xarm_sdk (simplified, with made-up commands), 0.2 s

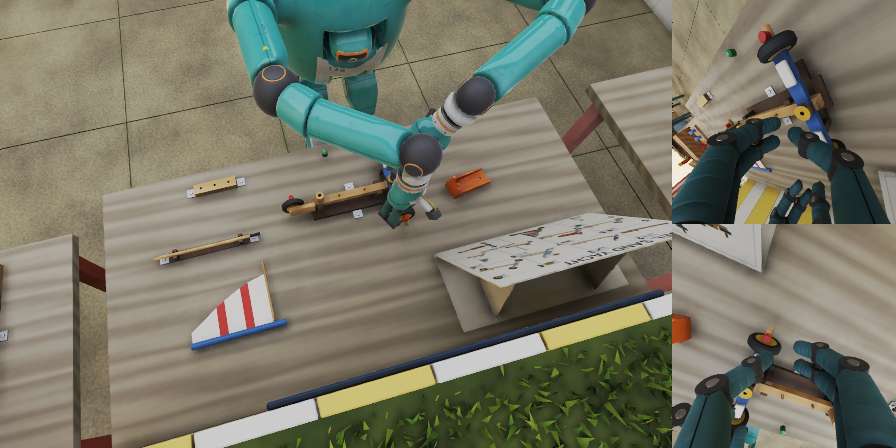R 624 -29 921, 0 0 -100, 43 -90 0, 21, tips 0 -20 146, 12 18 147, -12 18 147. L 508 1 926, -1 -55 -83, 53 70 -47, 7, tips 0 13 146, 12 -12 147, -12 -12 147. Base. Camera 940 -260 1715, -38 10 -92, 26 96 0
right.set_servo_cartesian([624.0, -29.4, 920.6, -179.9, 0.2, 25.5])
right.set_gripper_position(144)
right.move_thumb(0.0, -20.2, 145.7)
right.move_index(11.5, 18.3, 146.6)
right.move_middle(-11.5, 18.2, 146.6)
left.set_servo_cartesian([507.7, 1.0, 926.0, -150.5, 16.9, 152.1])
left.set_gripper_position(50)
left.move_thumb(0.0, 12.8, 145.7)
left.move_index(11.5, -11.7, 146.7)
left.move_middle(-11.5, -11.7, 146.7)
base.move(0.0, 0.0, 0.0)

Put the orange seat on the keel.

right.set_servo_cartesian([613.8, -70.3, 924.6, -179.7, 0.2, 25.4])
right.set_gripper_position(145)
right.move_thumb(0.0, -20.6, 145.9)
right.move_index(11.5, 19.0, 146.6)
right.move_middle(-11.5, 18.3, 146.6)
left.set_servo_cartesian([514.9, 35.6, 929.4, -157.6, 17.4, 143.0])
left.set_gripper_position(323)
left.move_thumb(0.0, 35.8, 145.7)
left.move_index(11.5, -34.7, 146.7)
left.move_middle(-11.5, -34.7, 146.7)
